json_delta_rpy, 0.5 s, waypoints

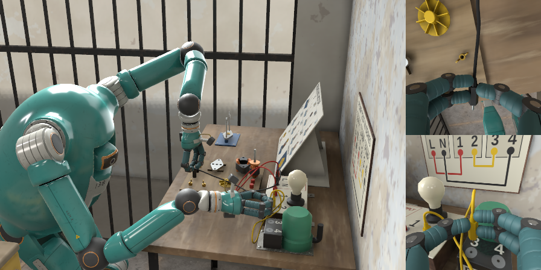R 700 -129 115, 94 33 -9, 34 -94 6, 4, tips 0 -12 130, 12 8 130, -12 11 131. L 416 107 77, 3 3 -100, -26 -96 -4, 4, tips 0 12 130, 12 -8 131, -12 -10 131. Base. Camera 777 -1304 778, -21 91 -37, 98 22 -1

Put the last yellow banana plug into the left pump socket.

{"right": {"position": {"x": 1.7, "y": -6.1, "z": 0.2}, "rotation": {"roll": -0.1, "pitch": -0.2, "yaw": -0.6}, "grip": 0.00, "thumb": {"thumb_x": 0.0, "thumb_y": 14.3, "thumb_z": -9.8}, "index": {"index_x": 0.0, "index_y": -10.7, "index_z": -6.4}, "middle": {"middle_x": 0.0, "middle_y": -13.3, "middle_z": -7.9}}, "left": {"position": {"x": -0.1, "y": 0.1, "z": -0.3}, "grip": 0.00, "thumb": {"thumb_x": 0.0, "thumb_y": -14.9, "thumb_z": -10.8}, "index": {"index_x": 0.0, "index_y": 11.8, "index_z": -7.3}, "middle": {"middle_x": 0.0, "middle_y": 13.9, "middle_z": -8.1}}, "base": {"forward": 0.0, "left": 0.2, "turn_left": 0.0}}
